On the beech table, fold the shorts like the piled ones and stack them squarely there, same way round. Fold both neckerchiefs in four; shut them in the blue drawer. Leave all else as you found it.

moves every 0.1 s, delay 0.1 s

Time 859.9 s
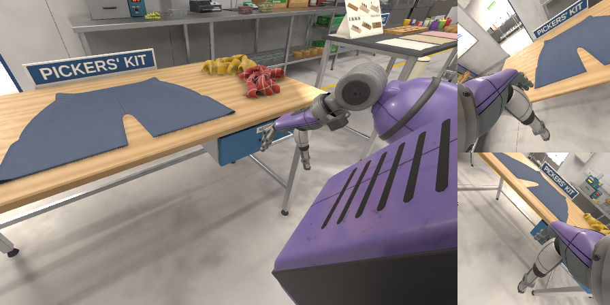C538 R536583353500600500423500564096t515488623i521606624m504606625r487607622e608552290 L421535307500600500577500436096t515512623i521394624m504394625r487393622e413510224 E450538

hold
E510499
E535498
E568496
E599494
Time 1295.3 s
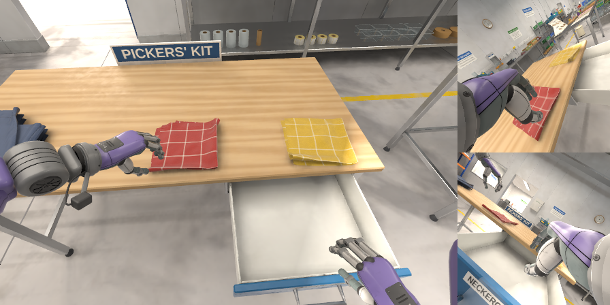C553 R562629277478581555469441575039t515520625i521574626m504574626r487575621e626547224 L454610327522594526437533430035t515479624i521428626m504428625r487427622e381547245 E495552

R485489544494490497500 L506504506497511504500
R484491542494489495500 L506505506497511505500
R485493540494489494500 L506505507497511505500e508496519
R485494539494489494500 L507505506498511505500e508500517
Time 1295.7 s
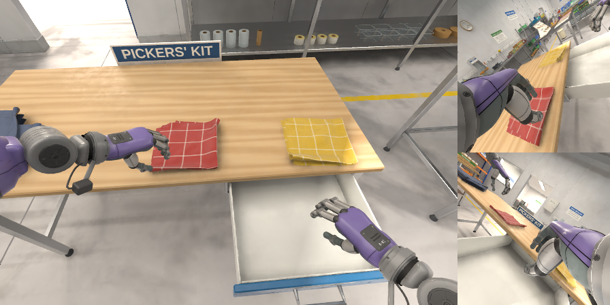C553 R556625295476587543454451574039t515520625i521574626m504574626r487575621e627542235 L456612329519597518425526440036t515479624i521428626m504428625r487427622e384542255 E495552

R485494537494489494500 L507503506498510504500
R486494532495491496500 L506504504498508503500
R487495526497493497500 L505502504499507503500
R490497522497494497500 L504503503499506503500
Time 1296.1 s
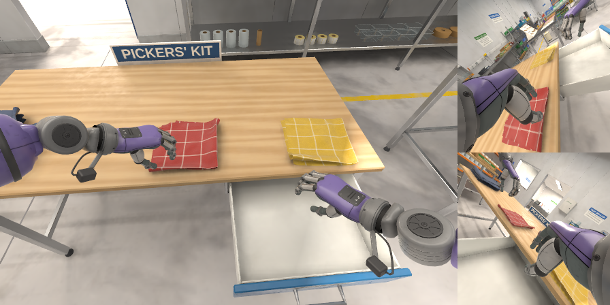C553 R550622309477592533441460570039t515520625i521574626m504574626r487575621e626547238 L458614331515598513416520450036t515479624i521428626m504428625r487427622e387543261 E495552

R490497521497494497500 L504502504499506502500
R491497522497494497500 L504503503498505502500
R491497522498494497500 L504503503498505502500
R491496523498494497500e493498526 L504502503499506502500
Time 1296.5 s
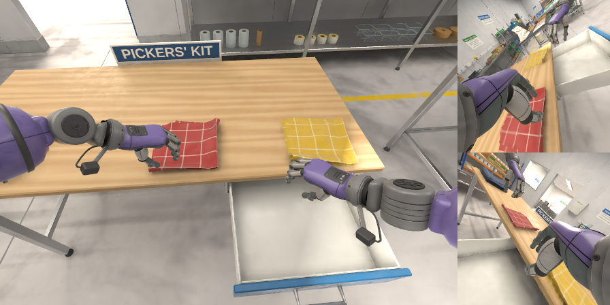C553 R546622318479594527433466566039t515520625i521574626m504574626r487575621e624548248 L460615333513599510411516456036t515479624i521428626m504428625r487427622e389544264 E495552

R491497523497494497500e492497527 L504502503499506502500
R489497525496493497500e490494532 L505502504499506503500
R487498528496492496500e486490539 L506504504498507503500
R486497531496492495500e483486542 L506504505498507503500
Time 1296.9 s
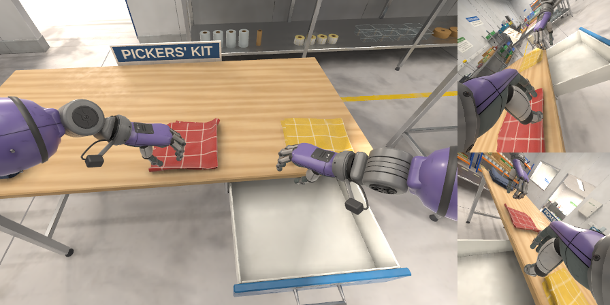C553 R542621328481596521425472560039t515520625i521574626m504574626r487575621e620547260 L462616334510599507407512465036t515479624i521428626m504428625r487427622e392545269 E495552

R487497533496492495500e479485542 L506504505498508504500
R487497533496492495500e478492537 L506503504499508504500
R486496533496491495500e477501531 L507503505499508503500
R485498532495491496500e475508529 L507505504498508503500
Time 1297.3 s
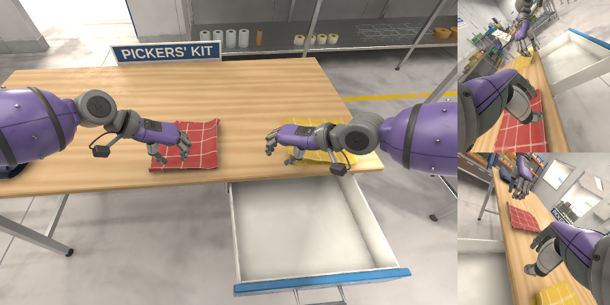C553 R536620341486598513417481552039t515520625i521574626m504574626r487575621e612542277 L464617336506600504403506475036t515479624i521428626m504428625r487427622e397546274 E495552

R485497533496492496500 L507503504498508504500
R487499528497493496500 L506503504498506503500
R489499523497494497500 L505502503499505502500
R491500518498495498500 L504502502499504502500
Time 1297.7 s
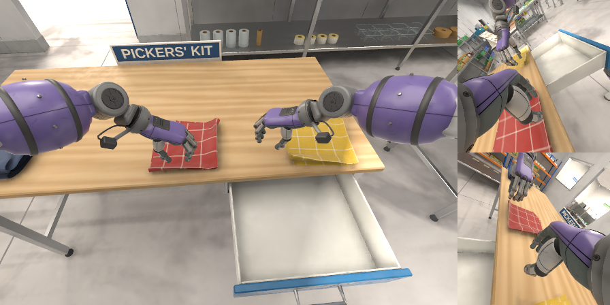C553 R530619353490599506410489543039t515520625i521574626m504574626r487575621e601545288 L467619337502600500401502485036t515479624i521428626m504428625r487427622e402547279 E495552

R494500512499497499500 L503502501500503502500
hold
hold
R500500500
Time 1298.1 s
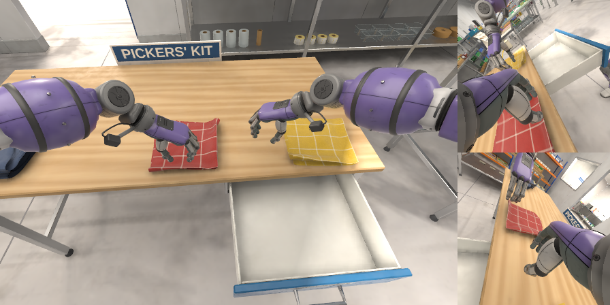C553 R528619357492600504409491540039t515520625i521574626m504574626r487575621e595547292 L468619338500600500401500489036t515479624i521428626m504428625r487427622e405547281 E495552

hold
R500499501 L500499500
hold
L500499500
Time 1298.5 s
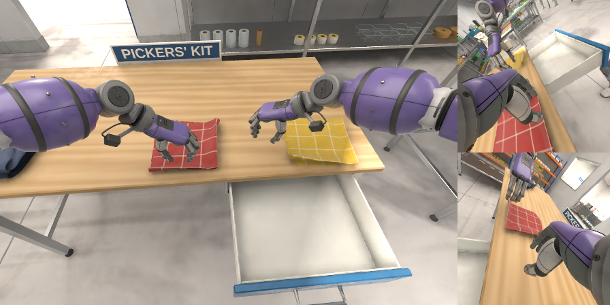C553 R528619357492600504409491540039t515520625i521574626m504574626r487575621e595547292 L468619338500600500401500489036t515479624i521428626m504428625r487427622e404547281 E495552

R500499500e504500502 L500499500e497501502
Re506502503 Le494504503
Re508505503 L500500500e493507503
Re507505502 Le493506502
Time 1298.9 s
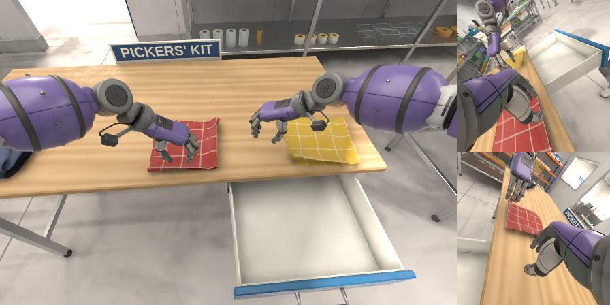C553 R529616355492600503409491540039t515520625i521574626m504574626r487575621e597544291 L468616335500600500401500489036t515479624i521428626m504428625r487427622e403545279 E495552

R500498500e507506502 Le493507502
Re508507502 Le492509502
Re508510502 Le492510502
Re508511502 Le492511502
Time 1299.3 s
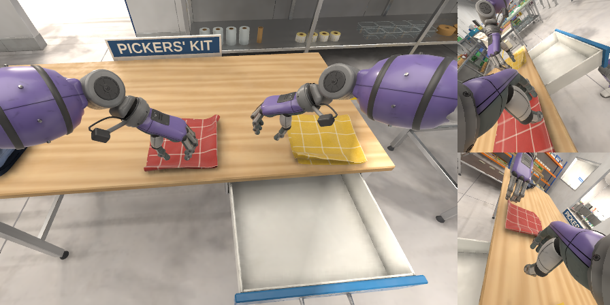C553 R529610352492600504409491540039t515520625i521574626m504574626r487575621e600541289 L468610333500600500401500489036t515479624i521428626m504428625r487427622e401542277 E495552

Re507511502 Le493512502
Re507513501 Le494514502
R500499500e506513501 Le494513502
Re505514501 Le495513501
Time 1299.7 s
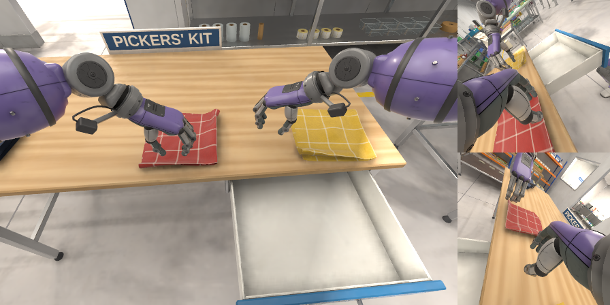C553 R529599348492600504409491540039t515520625i521574626m504574626r487575621e603535285 L469599328500600501401500489036t515479624i521428626m504428625r487427622e398537273 E495552

Re504514501 Le496514501
Re503512501 Le496512501
Re503513501 Le497513501
R500500500e503512501 Le497512501
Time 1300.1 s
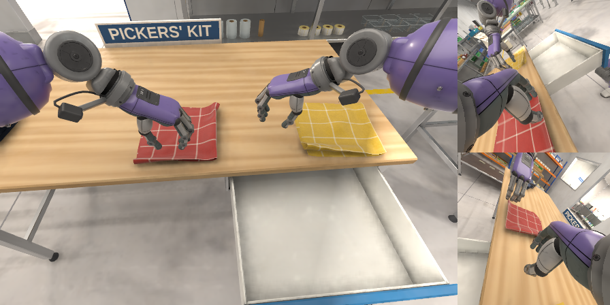C553 R530590345492600504409491540039t515520625i521574626m504574626r487575621e606532282 L469590326500600501401500489036t515479624i521428626m504428625r487427622e396533271 E495552

Re502512501 L500500500e497511502
Re502514501 Le498513502
Re502513501 Le498512502
Re502513501 Le498512502
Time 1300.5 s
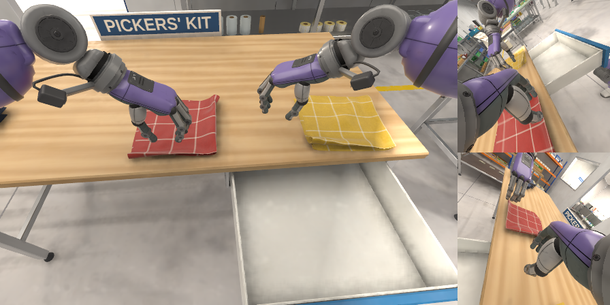C553 R530581343492600504409491540039t515520625i521574626m504574626r487575621e607529281 L469581324500600501401500489036t515479624i521428626m504428625r487427622e395530270 E495552

Re501514502 Le498513502
R500500500e501515502 Le499514502
Re501513502 Le499512502
Re501513502 L500501500e499512502
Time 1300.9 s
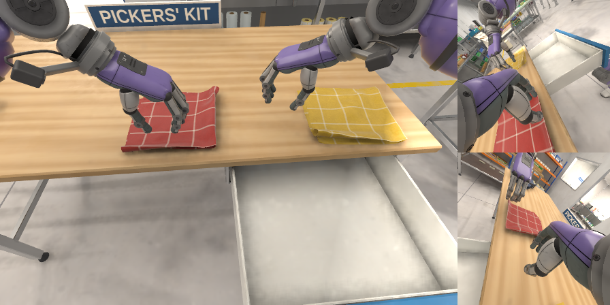C553 R530572341492600504409491540039t515520625i521574626m504574626r487575621e608525279 L469572322500600500401500489036t515479624i521428626m504428625r487427622e394526269 E495552

R500501500e500512502 Le499511502
Re500510502 Le500510503
Re500508502 Le500508502
Re500507502 Le500507502
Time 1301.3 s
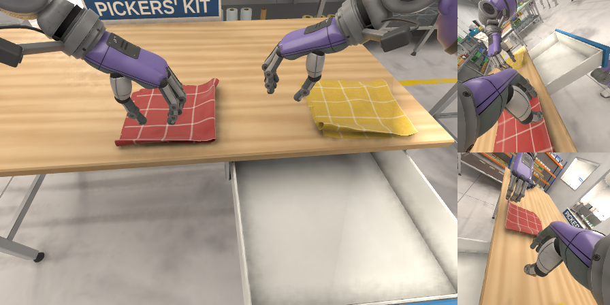C553 R530565340492600504409491540039t515520625i521574626m504574626r487575621e609523278 L469565320500600500401500489036t515479624i521428626m504428625r487427622e394523268 E495552

L500500500
R500502500e500505502 L500502500499500500500e500505501
Re499505502
L500502500
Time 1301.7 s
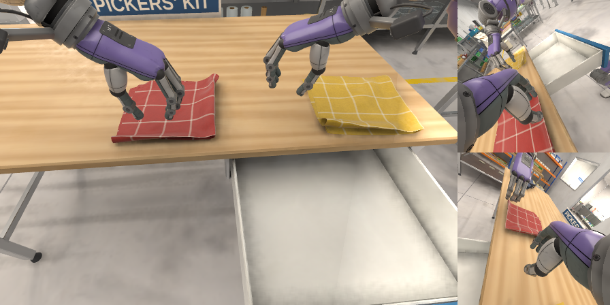C552 R530561339492600504409491540039t515520625i521574626m504574626r487575621e609521278 L469561319500600500401500489036t515479624i521428626m504428625r487427622e394522267 E495552

hold
hold
hold
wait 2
R495501504500499499500 L504501501
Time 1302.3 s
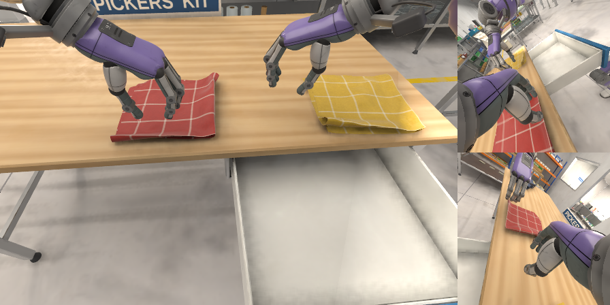C553 R530561339491600504409491540039t515520625i521574626m504574626r487575621e609522278 L469561319500600500401500489036t515479624i521428626m504428625r487427622e394522267 E495552

R489501509500498499500 L508501503
R482501515500497499500 L512502506500501500500
R476502520500496499500 L516504508
R472503523501495498500 L519505508
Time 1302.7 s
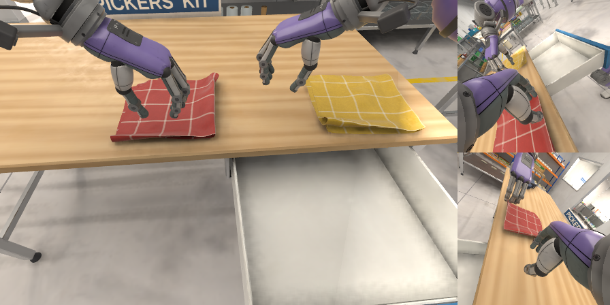C553 R526561342493600504408492538039t515520625i521574626m504574626r487575621e605522282 L472561320500600500401500489036t515479624i521428626m504428625r487427622e396522270 E495552

R471504524501495498500 L519507508500501499500
R472505522501495498500 L517508508
R471506522501495498500e466501520 L517509508501501500500
R472507522502495498500e464500519 L516510507
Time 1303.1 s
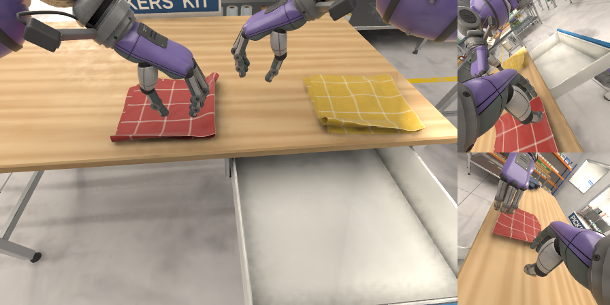C553 R514563352495600503405494531039t515520625i521574626m504574626r487575621e591523292 L480564324500600500400500491036t515479624i521428626m504428625r487427622e402523275 E495552

R474508520502495498500e466501516 L514511507500501500500
R474509518501495499500e465503514 L513512506
R474511518501495498500 L512513506500501500500
R475512518501495498500 L511513506
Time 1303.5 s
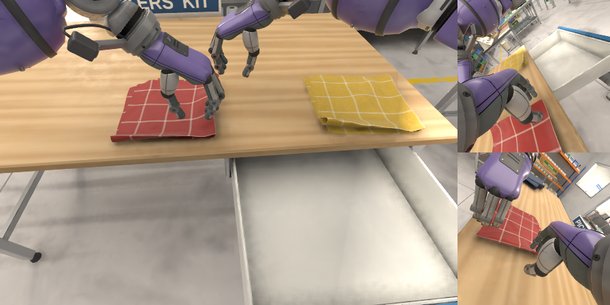C553 R503566360497600504403496523039t515520625i521574626m504574626r487575621e576523300 L486569327500600500400500492036t515479624i521428626m504428625r487427622e407525280 E495552

R477518516501496498500 L509517505
R480521514500497498500 L507516505
R483523511500497498500 L506516505
R487519508 L504513504
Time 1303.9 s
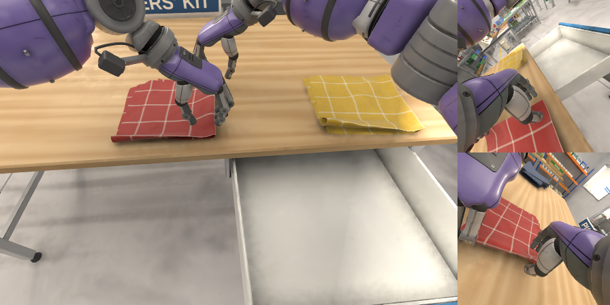C553 R493574367500600504401499517039t515520625i521574626m504574626r487575621e559527304 L490576329500600500400500493036t515479624i521428626m504428625r487427622e410529282 E495552

R491515506501499499500 L503510502
R495507503 L501505501
hold
R500500500500500500500
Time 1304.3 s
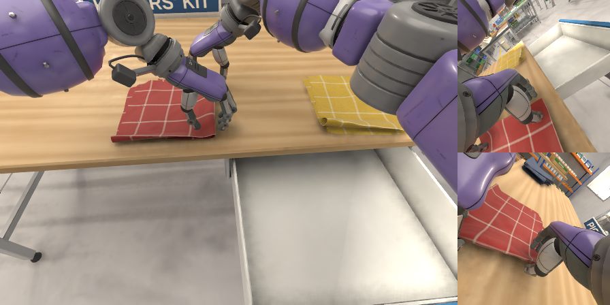C553 R489580370501600505401501515039t515520625i521574626m504574626r487575621e551530304 L491580330500600500400500493036t515479624i521428626m504428625r487427622e412531283 E495552

hold
hold
hold
R500502500 L500501500
R500503500 L500503500
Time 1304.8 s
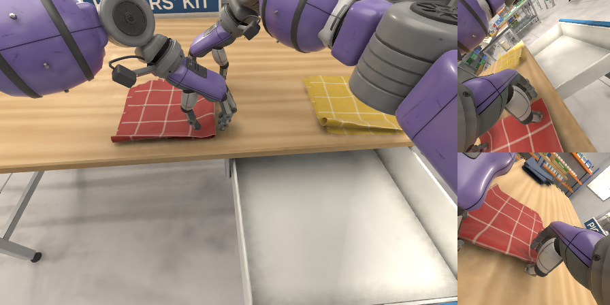C553 R489580370501600505401501515039t515520625i521574626m504574626r487575621e551530304 L491580330500600500400500492036t515479624i521428626m504428625r487427622e412531283 E495552

R500504500 L500504500
R500503500 L500504500
R500503501 L500503500
R500503501 L500503500
